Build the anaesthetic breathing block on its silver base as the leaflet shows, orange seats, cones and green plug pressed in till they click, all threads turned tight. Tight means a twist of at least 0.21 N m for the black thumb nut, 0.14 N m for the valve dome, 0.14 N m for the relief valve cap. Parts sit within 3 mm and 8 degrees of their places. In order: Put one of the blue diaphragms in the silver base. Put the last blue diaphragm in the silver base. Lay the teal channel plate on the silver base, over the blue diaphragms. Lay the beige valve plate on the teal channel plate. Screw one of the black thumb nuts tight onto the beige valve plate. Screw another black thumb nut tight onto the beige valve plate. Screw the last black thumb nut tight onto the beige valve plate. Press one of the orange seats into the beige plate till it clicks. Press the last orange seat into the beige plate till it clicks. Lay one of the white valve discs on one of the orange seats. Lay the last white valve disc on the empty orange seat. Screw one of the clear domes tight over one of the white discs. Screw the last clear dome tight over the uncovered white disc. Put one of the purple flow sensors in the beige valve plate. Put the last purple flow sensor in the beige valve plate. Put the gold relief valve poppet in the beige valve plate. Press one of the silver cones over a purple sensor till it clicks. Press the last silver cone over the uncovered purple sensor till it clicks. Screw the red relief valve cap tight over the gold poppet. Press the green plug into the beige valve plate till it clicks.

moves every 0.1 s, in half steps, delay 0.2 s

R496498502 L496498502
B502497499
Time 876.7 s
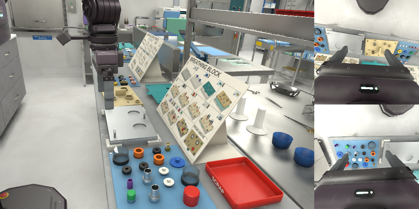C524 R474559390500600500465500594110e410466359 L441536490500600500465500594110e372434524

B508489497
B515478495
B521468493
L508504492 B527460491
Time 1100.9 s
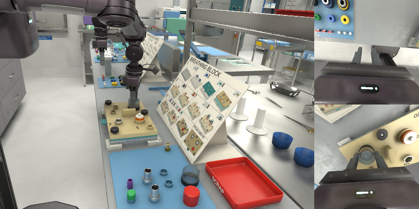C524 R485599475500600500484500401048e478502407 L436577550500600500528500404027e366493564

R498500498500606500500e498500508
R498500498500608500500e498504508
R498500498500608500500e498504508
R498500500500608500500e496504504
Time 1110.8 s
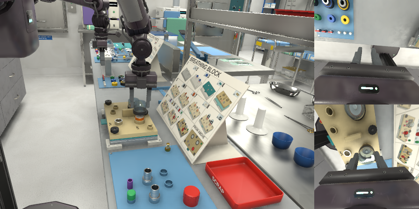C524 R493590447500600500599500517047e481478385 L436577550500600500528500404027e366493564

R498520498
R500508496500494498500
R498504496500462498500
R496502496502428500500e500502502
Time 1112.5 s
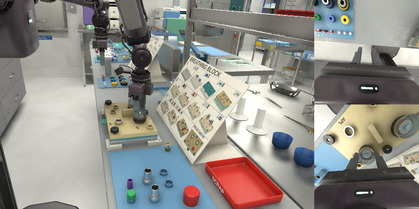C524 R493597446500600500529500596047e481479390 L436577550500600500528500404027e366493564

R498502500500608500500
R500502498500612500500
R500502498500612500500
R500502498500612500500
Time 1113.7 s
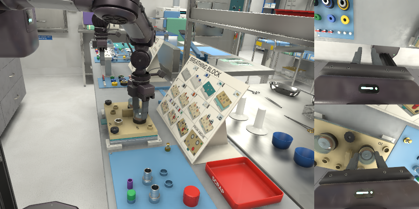C524 R494598447500600500553500415047e483498380 L436577550500600500528500404027e366492564

R498500498500612500500e500508506
R498500498500610500500e500500504
R498500498500610500500e500498504
R498500498500612500500e500502506
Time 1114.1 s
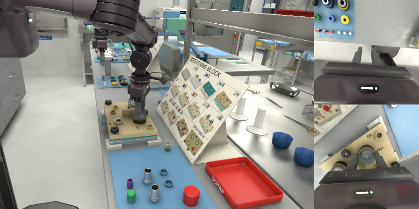C524 R494598446500600500470500405047e483503379 L436577550500600500528500404027e366493564

R498500498500612500500e500500506
R498500498500610500500e500502506
R498500498500610500500e500498504
R498500498500612500500e500502504
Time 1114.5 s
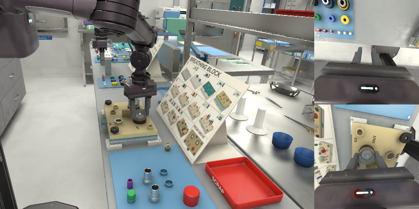C524 R494598446500600500408500460047e483503378 L436577550500600500528500404027e366493564

R498500498500612500500e500502504
R498500498500612500500e500502506
R498500500500610500500
R498500500500602500510
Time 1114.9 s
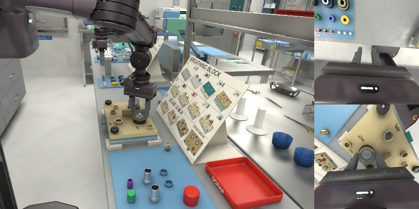C524 R493598446500600500410500543047e483503378 L436577550500600500528500404027e366493564

R498498498500564500508
R498498498500522500500
hold
hold
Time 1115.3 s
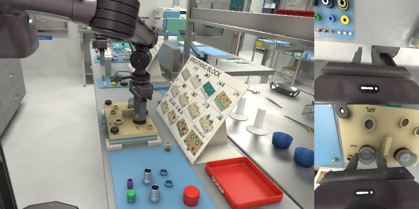C524 R493598446500600500459500591047e482506378 L436577550500600500528500404027e366493564

hold
R500500496500492500500
R500500498500454500500e502484510
R500498500500412500500
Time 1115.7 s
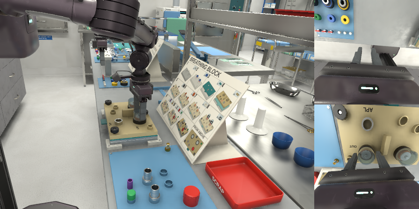C524 R493598447500600500460500592055e482506378 L436577550500600500528500404027e366493564

R498498498500394500500
R498500498500392500500
R498498498502392500500e503474512
R498498496502392500500
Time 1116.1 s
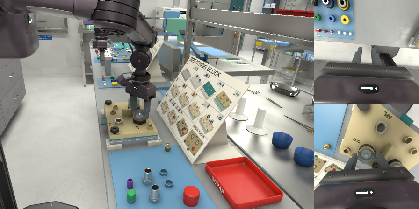C524 R493598447500600499417500556055e483502379 L436577550500600500528500404027e366493564

R498498496500392500500
R498498498500392500500e499472520
R500498498500392500500
R500498498500392500500
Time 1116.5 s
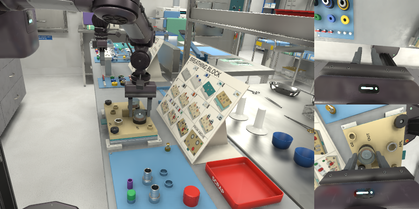C524 R493598447500600500403500477055e483497381 L436577550500600500528500404027e366493564

R498498496500392500500e499472516
R498498496500392500500
R498500498502392500500
R498500498502392500500e495472520
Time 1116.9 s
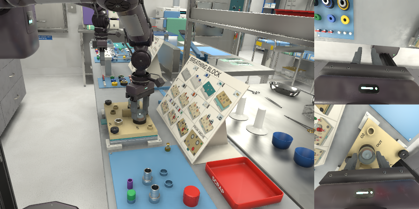C524 R493598447500600499452499412055e483490384 L436577550500600500528500404027e366493564

R500498498500394500500
R500498498500394500500e497486514
R498498498502392500500e500504502
R498498496502392500500e500502500
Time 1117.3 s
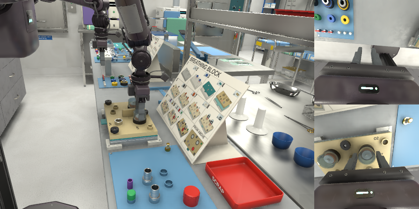C524 R493598447500600500533500406055e482483388 L436577550500600500528500404027e366493564

R498500496500392500500e500502504
R498498498500392500500e500504504
R498500498500392500500e500502504
R500498498500400500488e500502502
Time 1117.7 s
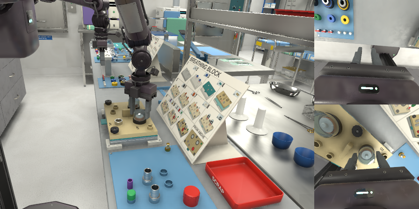C524 R493598447500600500592500461055e482483388 L436577550500600500528500404027e366493564

R500498498500438500500
hold
hold
R500498498502500500500
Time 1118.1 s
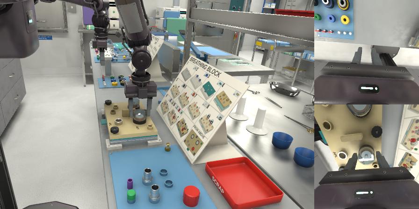C524 R493598447500600500596500528049e482483388 L436577550500600500528500404027e366493564

R500498498502500500494
hold
hold
R498498498500546498500
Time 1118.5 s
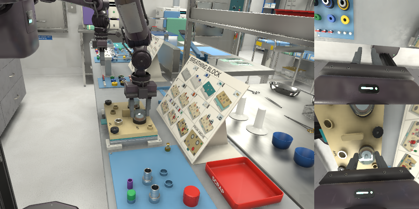C524 R493598447500600500596500529048e482483388 L436577550500600500528500404027e366493564

R498500498500592498500
R498500498500606500500
R498500496500606500500
R498500496500606498500
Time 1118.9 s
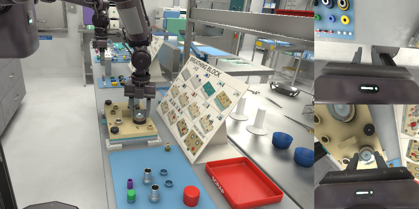C524 R493598447500600500599500485048e482486386 L436577550500600500528500404027e366493564

R498500498500606500500
R498500498500608500500
R498500498500608500500e500526494
R498500498500606500500
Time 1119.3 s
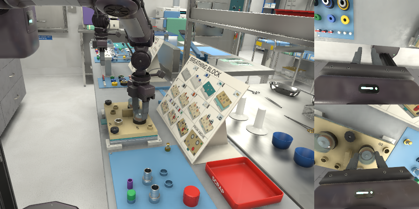C524 R494598447500600500564500423048e483493382 L436577550500600500528500404027e366493564

R496500498500606500500
R496500498500606500500
R496500498500606500500e498522498
R496500498500606500500
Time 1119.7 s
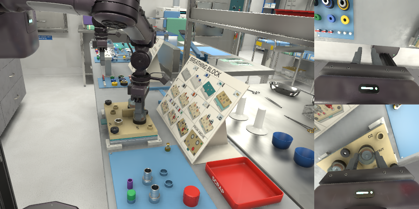C524 R494598446500600500477500403048e483499379 L436577550500600500528500404027e366493564

R498500500500606500500e500506508
R498500500500608500500
R498500500500608500500e500504506
R498500500500606500500e500498508
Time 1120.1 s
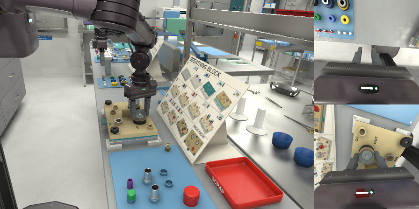C524 R494599446500600500413500451048e483503378 L436577550500600500528500404027e366493564

R498500500500606500500e500498508
R498500500500606500500e500500506
R498498500500600500500
R498498500500562500500
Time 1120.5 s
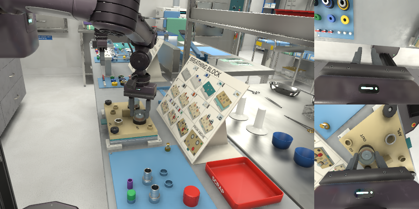C524 R493599446500600500405500530048e483503379 L436577550500600500528500404027e366493564

R498498500502524500505
R498498498502506500504
hold
hold
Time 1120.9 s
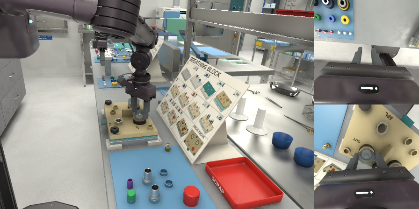C524 R494599447500600500422500563048e483505378 L436577550500600500528500404027e366493564

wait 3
R498498498500502500510
R498498498500502500509
hold
hold
R498500496
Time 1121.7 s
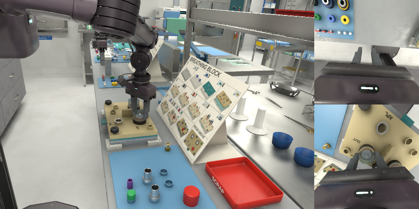C524 R494599447500600500422500563053e482505378 L436577550500600500528500404027e366493564

hold
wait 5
R500498496
hold
hold
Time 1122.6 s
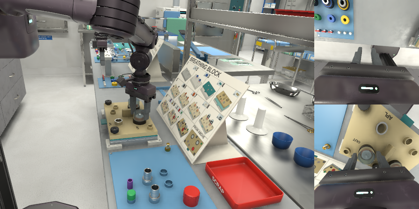C524 R493599447500600500423500564057e482505378 L436577550500600500528500404027e366493564

hold
R498484498e502478506
R498464496500498500500e504454506
R499446480500488500500e501440488
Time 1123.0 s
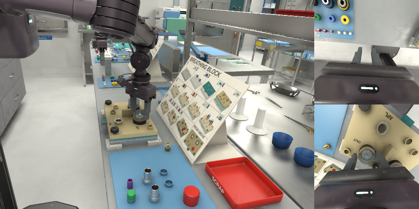C524 R494598446500600500423500564057e482505378 L436577550500600500528500404027e366493564

R498442454500474500500e497430468
R499468422500454500500e491436440
R497502394500438500473e484466421 Le506500500
R497516384500432500500e476482409
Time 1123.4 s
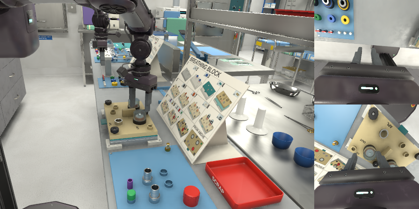C524 R494588440500600500414500551057e483492374 L436577550500600500528500404027e366493564

R497518382500430502500e470490409
R497516386500430500500
R497518388500430500500e458512412
R497518386500430500500e448530408
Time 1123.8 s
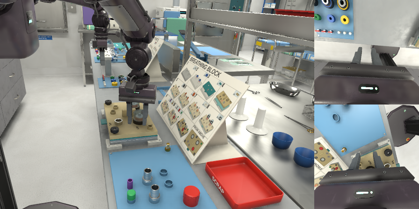C524 R493591414500600500400500501030e477486354 L436577550500600500528500404027e366493564

R497518384500430500500e440530413
R497518386500432500500e437528423
R497518392498436500500e439522437
R498518412498446498500e452516456
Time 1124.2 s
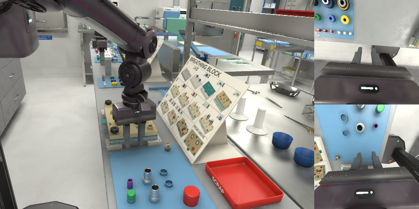C524 R493595389500600500413500450030e465491333 L436577550500600500528500404027e366493564

R497518440500460498500e465516470
R499520468500480500500e487512489
R500520490e504508500
R500512500
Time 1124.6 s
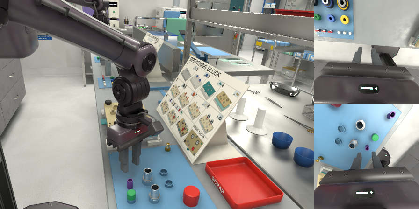C524 R493600372500600500436500423030e453495321 L436577549500600500528500404027e366493564

hold
hold
hold
hold
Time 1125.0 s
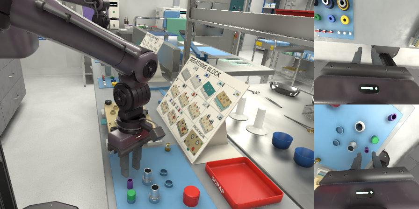C524 R493602372500600500437500422030e453496321 L436577550500600500528500404027e366493564

R498500500
R498500502
hold
hold
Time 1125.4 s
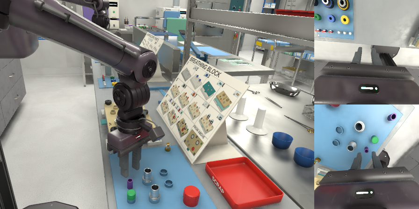C524 R493602372500600500437500423030e453496321 L436577550500600500528500404027e366493564

hold
R498508498
R498522498
R498536500
R498542500
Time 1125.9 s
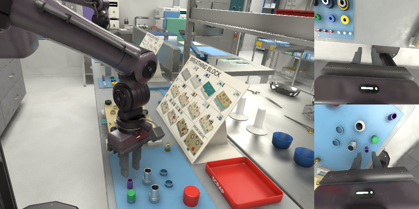C524 R493603372500600500437500423030e453496322 L436577550500600500528500404027e366493564

R498534500
R498522500
hold
hold
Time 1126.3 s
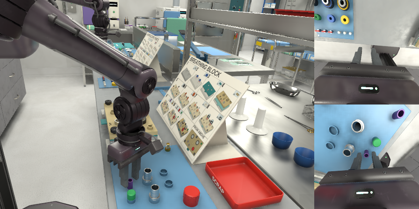C524 R493611372499600500437499423030e456499324 L436577550500600500528500404027e366493564

hold
R500500500500498498470
hold
R498498498500500500500
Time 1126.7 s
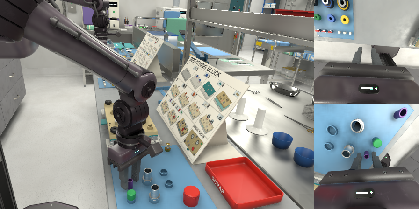C524 R493612372500600500437500423030e456499324 L436577550500600500528500404027e366493564

hold
hold
hold
R498500500
